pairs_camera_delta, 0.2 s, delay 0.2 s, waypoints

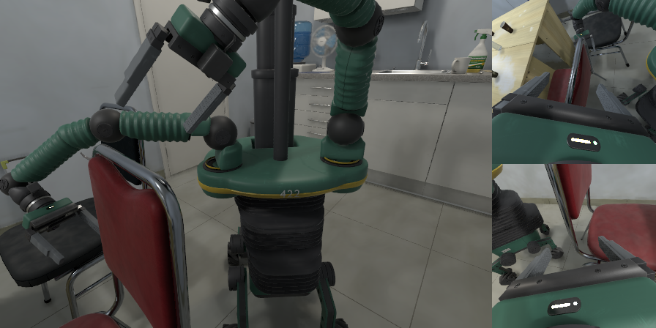R -444 215 649, 78 62 -11, -36 30 -89, 110. L -136 -86 383, -67 66 34, 60 22 77, 110. Base. Camera 1029, -3 -92 -39

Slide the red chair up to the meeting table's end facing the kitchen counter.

done
